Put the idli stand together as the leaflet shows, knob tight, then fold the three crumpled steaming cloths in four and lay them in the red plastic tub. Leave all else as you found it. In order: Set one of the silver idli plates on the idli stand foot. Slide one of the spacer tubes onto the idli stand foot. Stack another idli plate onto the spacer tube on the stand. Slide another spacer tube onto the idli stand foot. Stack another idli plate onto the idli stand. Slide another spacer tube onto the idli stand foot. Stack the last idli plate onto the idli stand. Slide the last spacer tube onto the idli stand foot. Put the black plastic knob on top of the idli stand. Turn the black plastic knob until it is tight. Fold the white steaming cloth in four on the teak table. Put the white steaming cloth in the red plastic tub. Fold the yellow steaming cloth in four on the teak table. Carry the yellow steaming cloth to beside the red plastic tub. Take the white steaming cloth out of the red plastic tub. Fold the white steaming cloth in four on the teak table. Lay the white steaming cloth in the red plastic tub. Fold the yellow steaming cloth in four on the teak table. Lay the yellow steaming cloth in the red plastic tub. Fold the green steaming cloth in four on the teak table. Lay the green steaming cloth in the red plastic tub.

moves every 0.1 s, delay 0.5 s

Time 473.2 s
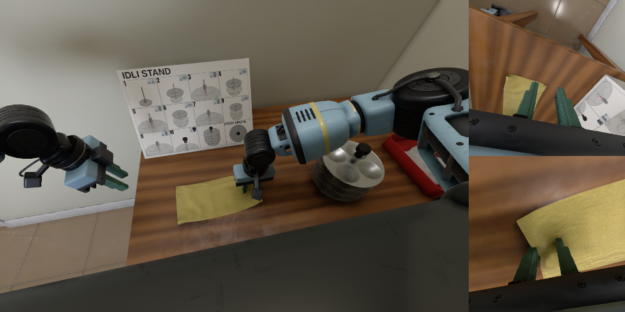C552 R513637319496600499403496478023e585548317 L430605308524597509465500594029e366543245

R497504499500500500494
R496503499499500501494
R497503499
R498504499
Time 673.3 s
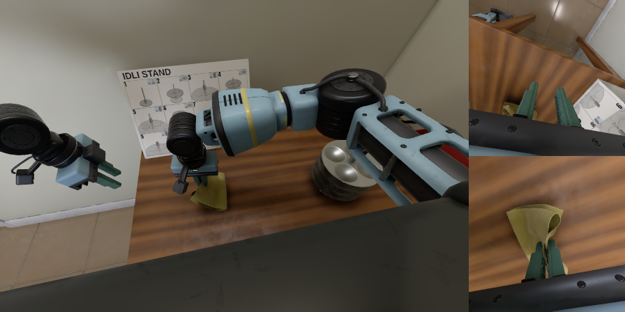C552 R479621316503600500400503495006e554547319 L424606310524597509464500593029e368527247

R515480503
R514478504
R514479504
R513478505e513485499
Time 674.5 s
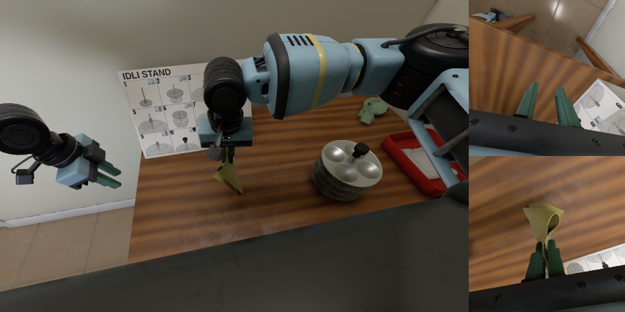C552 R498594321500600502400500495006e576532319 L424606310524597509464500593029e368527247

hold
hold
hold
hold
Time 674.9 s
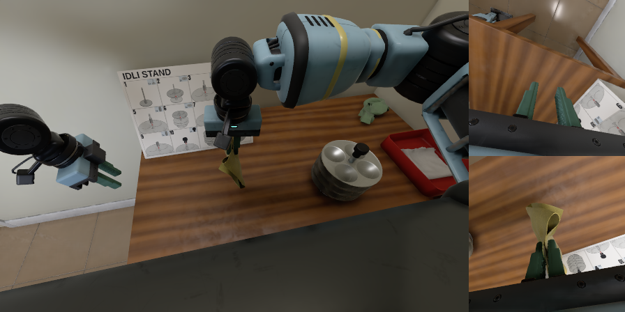C552 R500589322499600504400499495006e578529318 L424606310524597509464500593029e368527247

hold
hold
R500500499501500500500
hold
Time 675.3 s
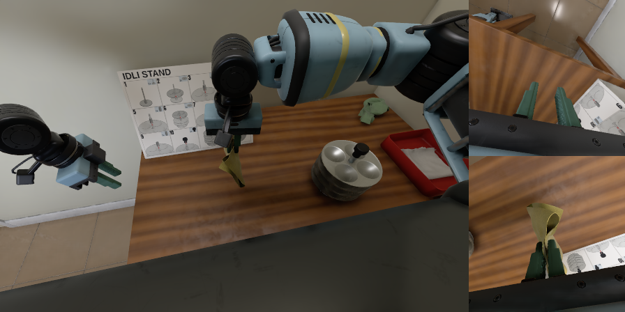C552 R500589322499600504400499495006e578529318 L424606310524597509464500593029e368527247

R500500500
hold
hold
hold
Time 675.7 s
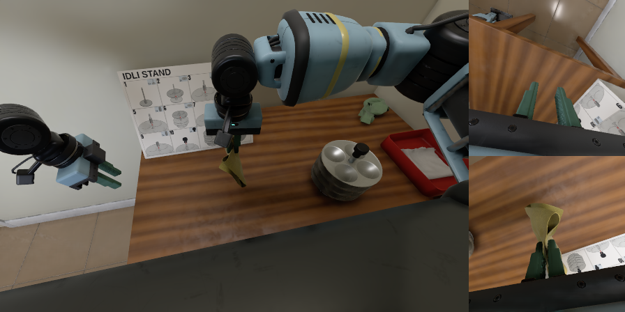C552 R500589322499600504400499495006e578529318 L424606310524597509464500593029e368527247

hold
R503493501
R506486503501500500500
R508480504502500500500
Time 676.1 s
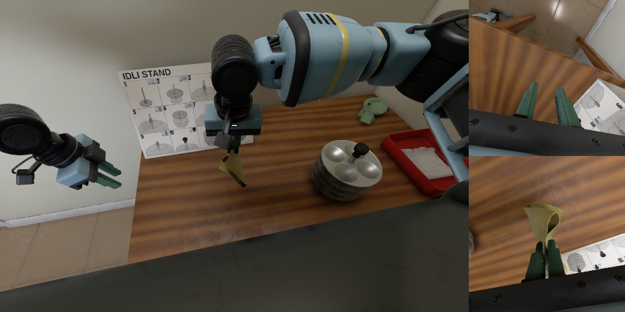C552 R500589322499600505400499495006e578529318 L424606310524597509464500593029e368527247

R509477505502500500500
R509474505502500500500
R509473505502500501500e509485495
R510472505502500501500e510484494
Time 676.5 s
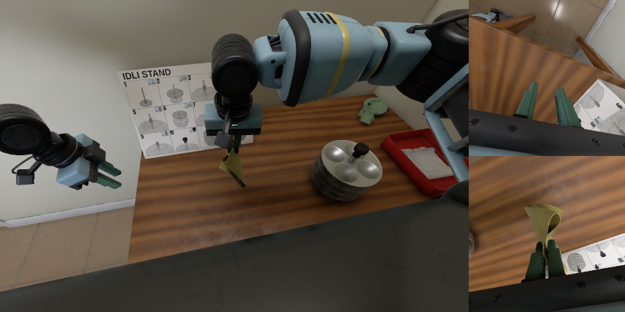C552 R501586323499600505400499495006e580528318 L424606310524597509464500593029e368527247

R510472505502500500500e509485494
R510472506502501500500
R509473505502501500500
R507475505
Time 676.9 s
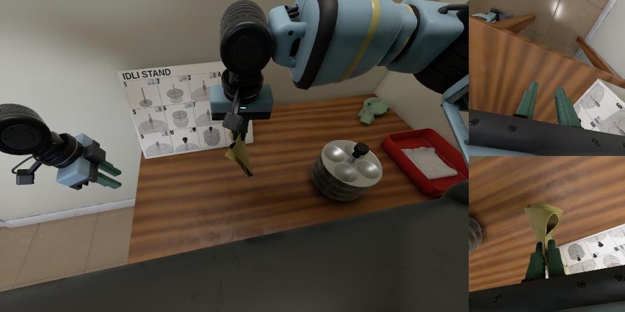C552 R505576325499600508400499495006e584522316 L424606310524597509464500593029e368527247

R506478505501501500500
R505483504501501500500
R503487503
R501494501501500500500
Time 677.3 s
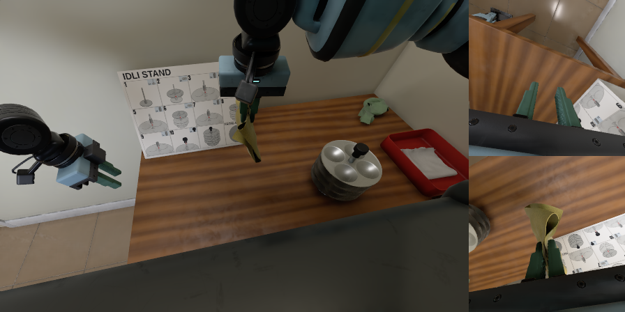C552 R509564327498599512400498496006e588516314 L424606310524597509464500593029e368527247

hold
R500500500
hold
hold
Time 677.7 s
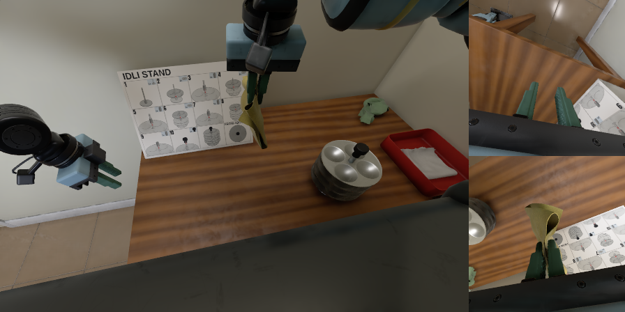C552 R512555329498599514400498497006e589513312 L424606310524597509464500593029e368527247

hold
B500497500
B501492500
B502487500
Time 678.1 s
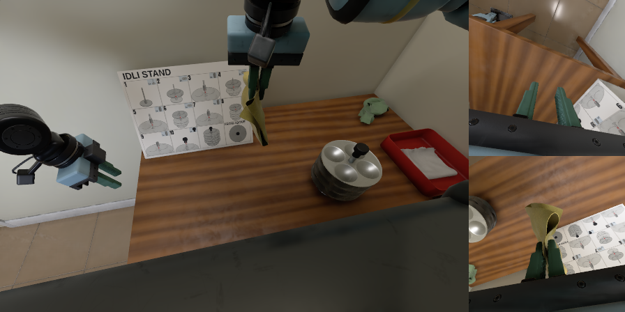C552 R512554330498599514400498497006e589513312 L424606310524597509464500593029e368527247

B503482500
B503477501
B503473501
B504470500
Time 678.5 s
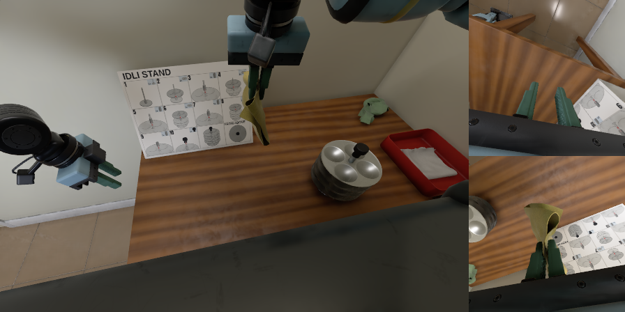C552 R512554330498599514400498497006e590513313 L424606310524597509464500593029e369527247

B504467500
B504466501
B505464501
B505464500
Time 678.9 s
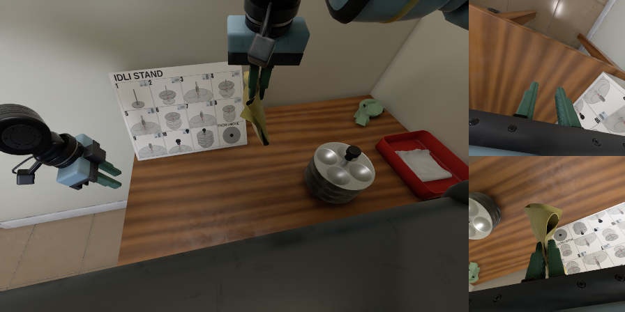C552 R512554330498599514400498497006e591513313 L424606310524597509464500593029e369527247

B505465500
B504467501
B504469501
B504472500
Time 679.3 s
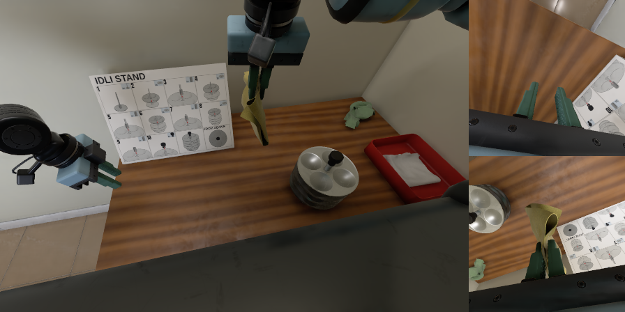C552 R512554330498599514400498497006e591513313 L424606310524597509464500593029e370527247

B503475500
B502479500
B502484501
B502490500
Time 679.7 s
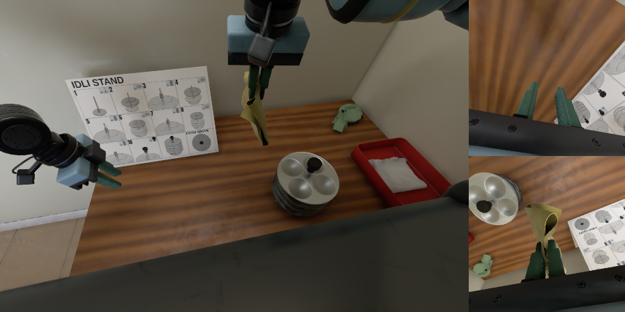C552 R512554330498599514400498497006e590513313 L424606310524597509464500593029e369527247

B501495500
hold
hold
hold
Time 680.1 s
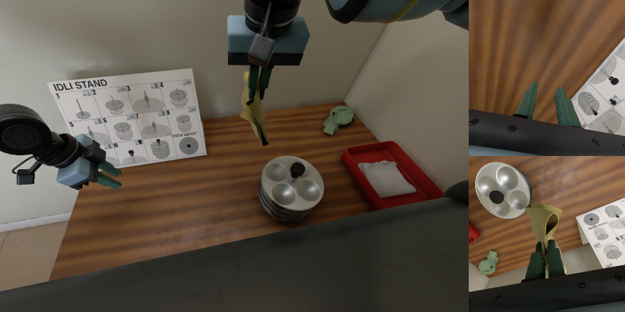C552 R512554330498599514400498496006e589513312 L424606310524597509464500593029e368527247

hold
hold
hold
hold
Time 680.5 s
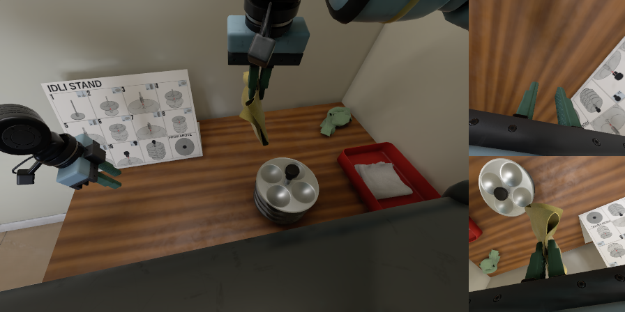C552 R512554330498599514400498497006e589513312 L424606310524597509464500593029e368527247

hold
R509500502500503500500
R520500505499507501500
R528500506499510502500
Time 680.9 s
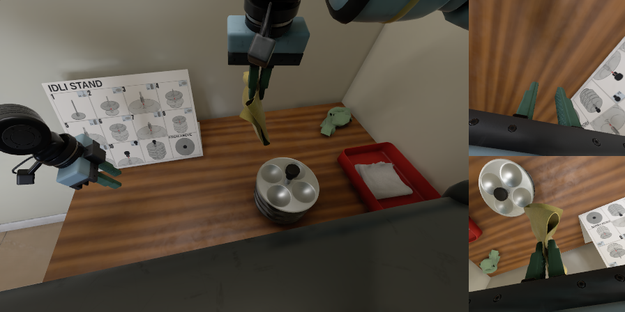C552 R512554330498599514400498497006e589513312 L424606310524597509464500593029e368527247

R534500507499511502500
R536500507499512501500
R538500506498514501500
R538500505498514502500e529503484
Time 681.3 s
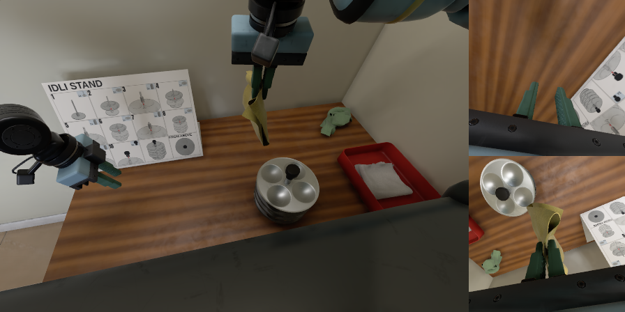C552 R516554331498599514400498502006e593514311 L424606310524597509464500593029e368527247

R538500504499513502500
R538500503499513501500
R538500503498514501490
R537500502498514501500
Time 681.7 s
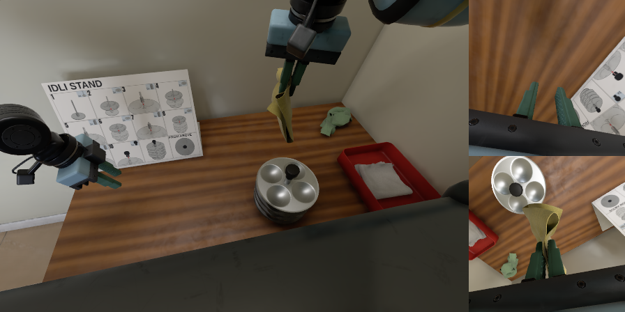C552 R532554334498599512402496521006e606517306 L424606310524597509464500593029e368527247

R536501501499513501500
R536503499499513501500
R536505498498513500500
R537507497497512500500
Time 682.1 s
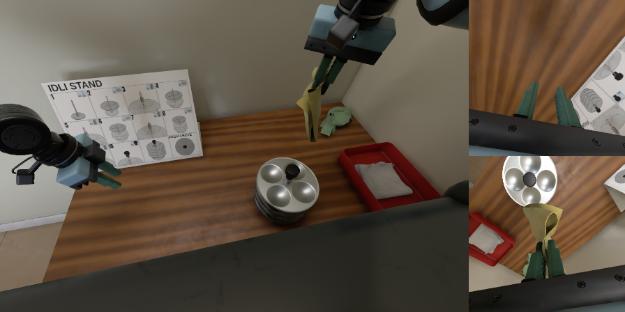C552 R548554335498599511409494540006e618519298 L424606310524597509464500593029e368527247

R537509496498512500500e520508478
R537511494498513500500e519508476
R538513493498513500500
R537516492498512500500
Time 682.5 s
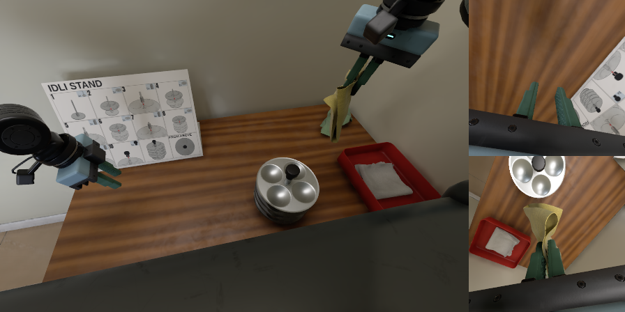C552 R565555335498600509419494558005e628524290 L424606310524597509464500593029e368527247

R537517492498512500500
R536517491497513500500
R535518491497513500500
R533518491498512500500
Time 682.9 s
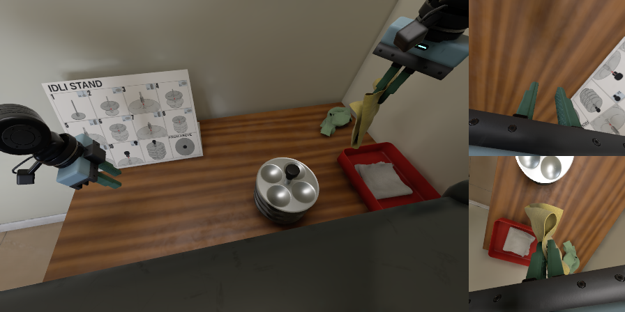C552 R581560333499600506431495573005e636528280 L424606310524597509464500593029e368527247

R533519490498512500500
R532519490499512500500
R532519490499511500500
R533520490500509500500
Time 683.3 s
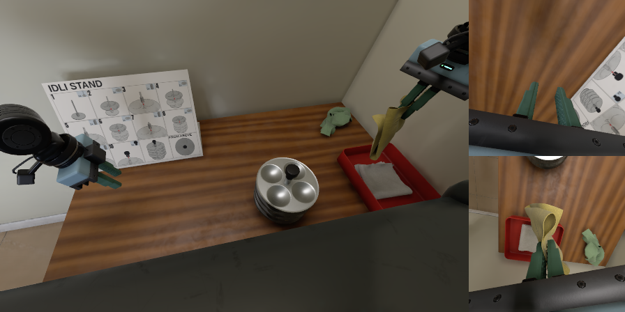C552 R597567330500600502446498584005e642534269 L424606310524597509464500593029e368527247

R534522489500508500500
R532524489500507499500
R529526489500507499500e504509478
R522528490500507500500e503508482
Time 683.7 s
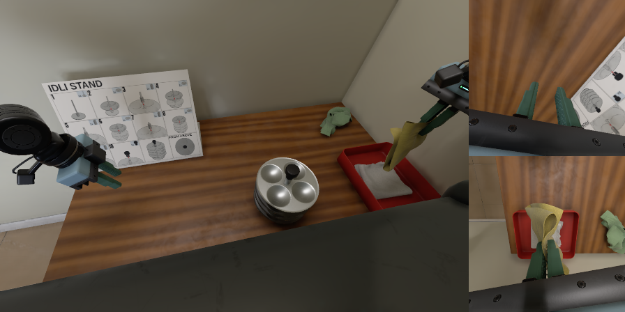C552 R612576325500600500462500593005e646538258 L424606310524597509464500593029e368527247

R515528492500507500500e502505486
R508528494500505500500e502503490
R503528495
R500522498
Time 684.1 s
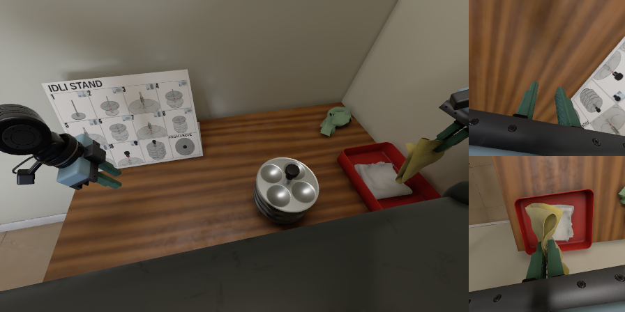C552 R626586320500600500473500596005e649541247 L424606310524597509464500593029e368527247

R500517499
R500509499
hold
hold
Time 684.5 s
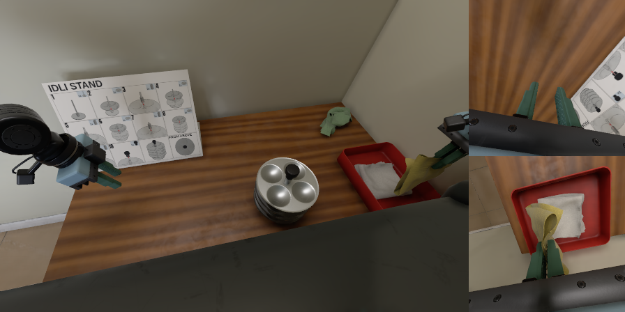C552 R630599318500600499480501598005e649543242 L424606310524597509464500593029e368527247

R500500500
hold
hold
hold
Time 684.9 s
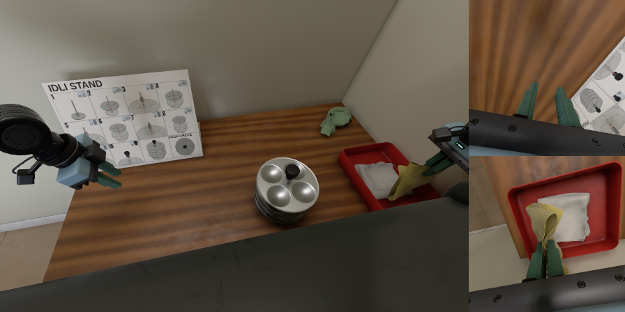C552 R630604317500600500480500598005e649543242 L424606310524597509464500593029e368527247

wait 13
R500505500
R500511501
R500515502499500499500
R499516503498500499500
R499516506497500499500
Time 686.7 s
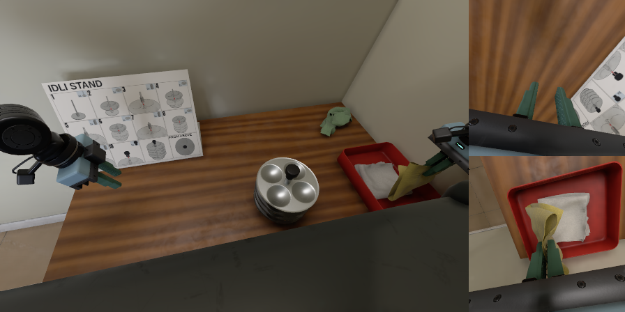C552 R630604317500600500480500598005e649543242 L424606310524597509464500593029e368527247

R499514508497500499500
R498512511497500499500
R497511514496500500500
R497511515495501499500
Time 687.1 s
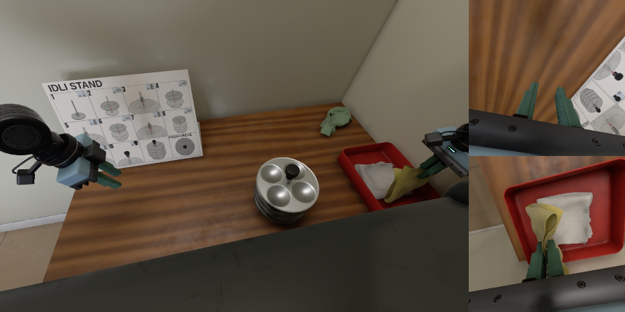C552 R630610318501600498480502598005e649543245 L424606310524597509464500593029e368527247

R497511516496500499500
R497510515496500499500
R498511514495500499500
R498512513495500499500
